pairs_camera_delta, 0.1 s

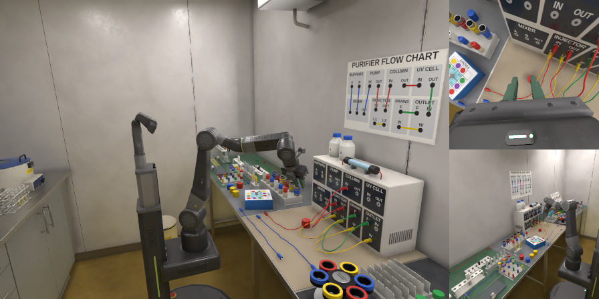R 356 166 1252, 41 74 54, 69 13 -71, 26. Base. Camera 683, -4 -97 -23

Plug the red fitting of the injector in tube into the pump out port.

position x=-29 y=+6 z=+21 rotation rx=-0.8 ry=-14.7 rz=-3.0 | base forward=+0 left=+0 turn_left=+0.0
